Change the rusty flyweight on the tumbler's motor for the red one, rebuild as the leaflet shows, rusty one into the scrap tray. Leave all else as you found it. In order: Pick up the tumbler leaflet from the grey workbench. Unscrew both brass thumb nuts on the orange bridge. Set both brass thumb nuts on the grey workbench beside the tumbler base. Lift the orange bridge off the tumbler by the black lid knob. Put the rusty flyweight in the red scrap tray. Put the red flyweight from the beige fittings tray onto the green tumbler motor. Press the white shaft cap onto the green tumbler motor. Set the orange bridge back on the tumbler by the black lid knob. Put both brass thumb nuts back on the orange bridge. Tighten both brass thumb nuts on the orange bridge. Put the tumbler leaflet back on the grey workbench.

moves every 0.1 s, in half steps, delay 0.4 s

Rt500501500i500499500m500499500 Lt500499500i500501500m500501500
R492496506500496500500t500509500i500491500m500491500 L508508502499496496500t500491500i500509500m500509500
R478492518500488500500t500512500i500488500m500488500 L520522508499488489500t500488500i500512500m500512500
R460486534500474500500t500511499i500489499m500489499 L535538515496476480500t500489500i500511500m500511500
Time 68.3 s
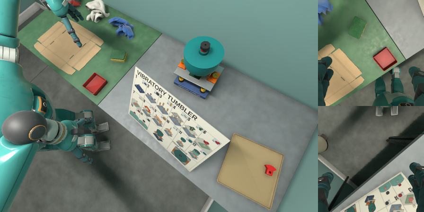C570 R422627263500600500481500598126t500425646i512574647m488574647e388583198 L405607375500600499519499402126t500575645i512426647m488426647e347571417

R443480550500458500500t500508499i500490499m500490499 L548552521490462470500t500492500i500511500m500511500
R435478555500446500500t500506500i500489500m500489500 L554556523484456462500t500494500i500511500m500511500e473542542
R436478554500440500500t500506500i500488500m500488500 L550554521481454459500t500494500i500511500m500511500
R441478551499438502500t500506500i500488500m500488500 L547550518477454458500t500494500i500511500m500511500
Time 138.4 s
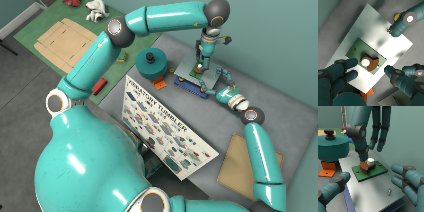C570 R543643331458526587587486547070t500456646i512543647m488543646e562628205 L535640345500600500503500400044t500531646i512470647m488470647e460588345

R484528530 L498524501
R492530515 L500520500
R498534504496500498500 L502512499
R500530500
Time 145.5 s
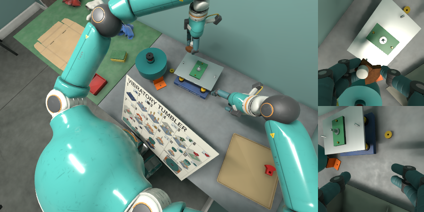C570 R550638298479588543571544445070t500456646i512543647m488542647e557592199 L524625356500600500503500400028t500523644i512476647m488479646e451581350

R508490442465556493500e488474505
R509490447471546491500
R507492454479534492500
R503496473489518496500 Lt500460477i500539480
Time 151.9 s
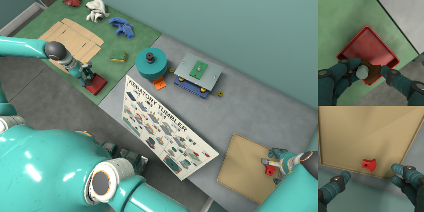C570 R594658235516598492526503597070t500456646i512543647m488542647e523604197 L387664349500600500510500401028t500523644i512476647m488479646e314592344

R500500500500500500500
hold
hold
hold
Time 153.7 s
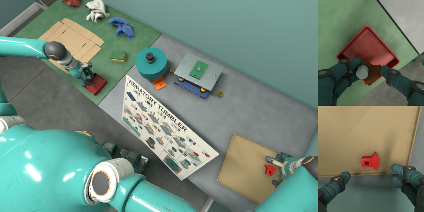C570 R600666231517598491547500588070t500456646i512543647m488542647e525604201 L387664349500600500510500401028t500523644i512476647m488479646e314592344

R500526500t500505500i500495500m500495500 L500528498
R500514500t500505500i500495500m500495500 L498526500
Rt500506500i500495501m500495500 L500524500
Rt500506500m500495500 L502514500e500502502
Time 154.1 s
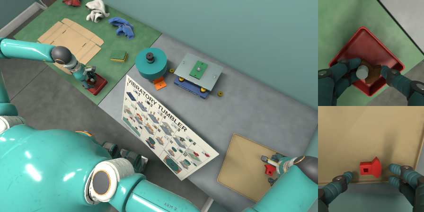C570 R600674231517598491548500588059t500461646i512537647m488537647e526604202 L388672348500600500505500400028t500523644i512476647m488479646e316596346

Rt500506499i500495500m500494499 Le502494500
Rt500506500i500495500m500494500
Rt500501500i500494500m500495500
Rm500499500
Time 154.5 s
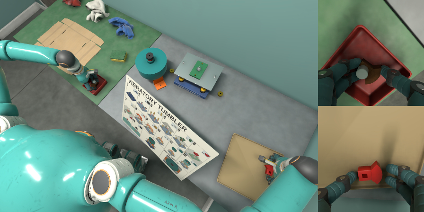C570 R601676232517598491548499588048t500468646i512533646m488531647e526604203 L388678348500600500505500400028t500523644i512476646m488479646e316598347

R499506496m500501500
Rm500501500
Ri500494500
hold
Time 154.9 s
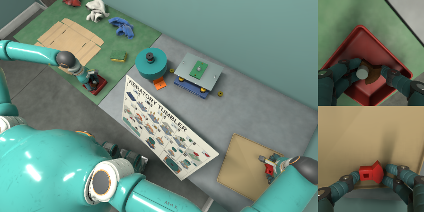C570 R601676232517598492548499588040t500473646i512532647m488526647e526604203 L388678348500600500505500400028t500523644i512476646m488479646e316598347

hold
Lt500479492i500522492m500517494
Rt500509497i500493498m500493498 Lt500501500i500501500m500501500
Rt500527489i500479494m500480493 L500502500t500501500i500499500m500499500
Rt500540479i500466488m500468487 L500500500t500501500i500497500m500497500
Rt500541475i500467487m500463483 L500488500i500497500
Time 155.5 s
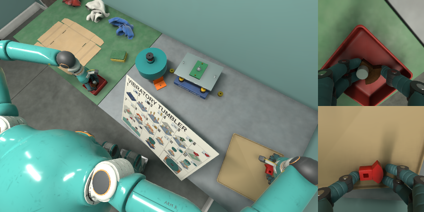C570 R601676232517598492548499588041t500472646i512532647m488527647e526604203 L388678348500600500505500400028t500523644i512476646m488479646e317598347

Rt500540476i500467487m500462483 L501476504
L501476512
L499486521m500498500
Rm500462482 L500494516t500501500m500497500
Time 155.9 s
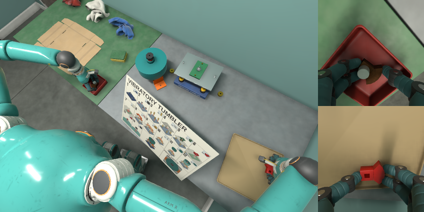C570 R601677232517598492548499588033t500477644i512528645m488526646e526604203 L388678348500600500504500400034t500527645i512475646m488477646e316598347

hold
Lt500502500
L500500500m500499501
Lt500497501i500503501m500503501
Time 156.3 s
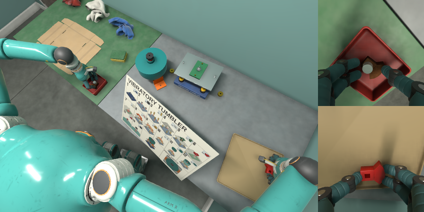C570 R601677232517598491548499588032t500478644i512528645m488526646e526604203 L388673351500600500504500400035t500526645i512473646m488476646e316596346

L500502498i500504500m500504500
L501504498t500496500i500505500m500505500
Lt500495500i500505500m500505500
Lt500495500i500505500m500505500
Lt500495500i500505500m500505500
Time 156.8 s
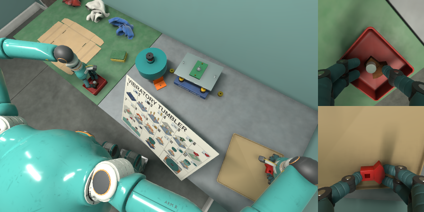C570 R601677232517598491548499588032t500478644i512528645m488526646e526604203 L388673351500600500504500400035t500527645i512474647m488474647e316596346

Lt500495500i500505500m500505500
L500502500t500495500i500505500m500505500
Lt500495500i500505500m500505500
Lt500495500i500505500m500505500
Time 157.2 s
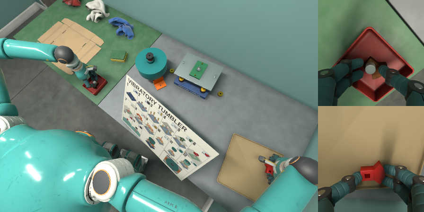C570 R601677232517598491548499588032t500478644i512528645m488526646e526604203 L388674351500600500505500400024t500521646i512480647m488480647e316597346

Lt500495500i500505500m500505500
Lt500500499i500501500m500505500
L500502500t500497498i500502499m500502499
R500502498 Lt500493497i500505498m500504498
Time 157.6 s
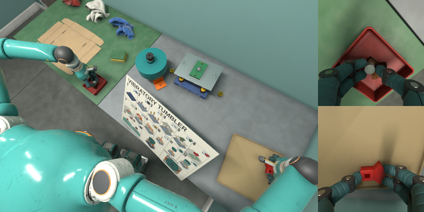C570 R601677232517598491548499588032t500478644i512528645m488526646e526604203 L388674351500600500504500400012t500515646i512486647m488486647e316597346

R500498498 Lt500491497
R500494498 L500496500i500505498m500504498
R500490500t500537479i500469488m500463483 L500490500i500506498m500505498
R500484502t500533484i500473491m500467486 L500484500
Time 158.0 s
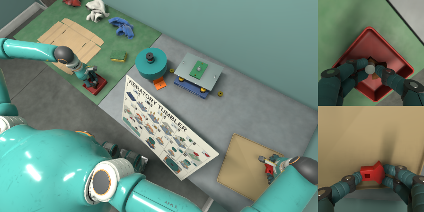C570 R601677232517598491548499588032t500478644i512528645m488526646e526604203 L388674351500600499505499400010t500515645i512487647m488488647e316597346

R500482500t500528487i500477493m500470488 L500482500
R500488500 L500488500
Rt500533484i500473491m500467486 Li500507497
Rt500536481i500470490m500464484 Lm500506497
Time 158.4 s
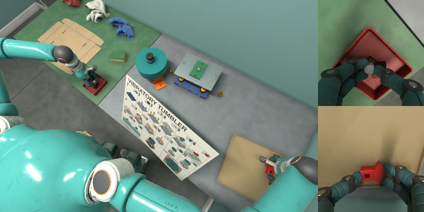C570 R600675231517598491548500588032t500478644i512527645m488526646e526604203 L388673351500600500504500400008t500513645i512487647m488488647e316596346

Rt500540477i500467487m500461481
Lt500492497m500506498
hold
R499492504502500500500e498488500 L500494500e496508501
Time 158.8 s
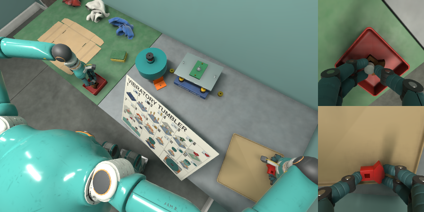C570 R601673231517598491548500588032t500477644i512527646m488526646e526604202 L388671351500600500505500400008t500513645i512487646m488488647e315595346

R502466532512496497500e499454511 L500478500502500500500e491522504
R503440553517494496500e498430517 L500460502e489528505
R501432545514496497500e498424517 L500450502e491522504
R501444510504500499500e497430513 L498450500500500500500e496514501
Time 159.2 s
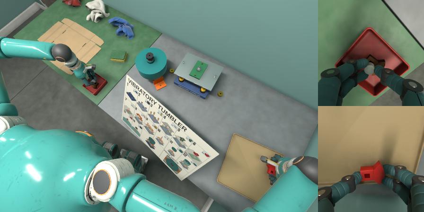C570 R601673231517598491548500588032t500477644i512527646m488525646e526604202 L388670351500600500504500400008t500513645i512488646m488488646e315595346

R499466480494502501500e499438511 L500458500e497506497
R495496450485504504500e501448512 L500472500e501504496
R495512450485504504500e503466512 L502490500498500500500e503516495
R496516468488504503500e504486509 L500504498e502524500
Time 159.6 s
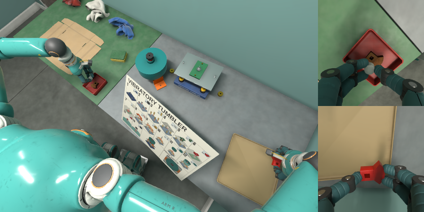C570 R601660240520598501546490589032t500477644i512527646m488525646e525591205 L388661351500600500505500400008t500513645i512488646m488488646e314600346

R497510488
L500500500
hold
hold
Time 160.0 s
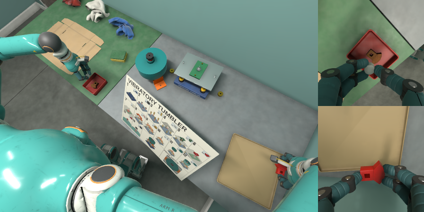C570 R601659232517598492548499588032t500477644i512527646m488525646e525580207 L388656351500600500505500400008t500513645i512488646m488488646e314602346

R500486500499494502500 L503496497
R499466502499488502500 L509490494
R492448508497472505500 L515482488500496500500
R477440514496450509500 L524476481500494500500
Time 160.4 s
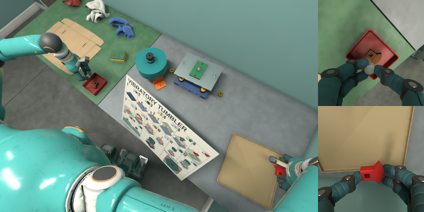C570 R600660231517598491548500588032t500477644i512527646m488525646e525580208 L388657351500600500505500400008t500513645i512488646m488488646e314604346

R467444523495436512500 L533468477500492500500
R462456530495432512500 L542462473500490500500
R462468537497430513500 L551458474500486500500
R461476539499430513500 L556458475500484500500
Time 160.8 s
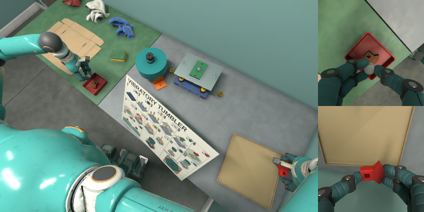C570 R599652233515598492534503594032t500477644i512527646m488525646e524578207 L391654349500600500507500400008t500513645i512488646m488488646e315603346

R461480539499430511500 L559462481500482500500
R463484541499430511500 L562464486500480500500
R466486544501430510500 L566468493500478500500
R468490543502430510500 L568474501500478500500e563458496
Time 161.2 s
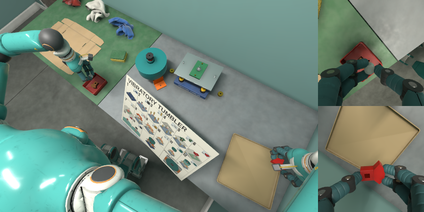C570 R591643240510599495483507598032t500477644i512527646m488525646e522574205 L400646344500600500515500401008t500513645i512488646m488488646e325600349

R470490543502430508500 L570480509502480500500e562456492
R470490545504430507500 L570482515502480500500
R473490548504432507500 L570490521500480500500
R478492549506430507500 L569494528500482498500
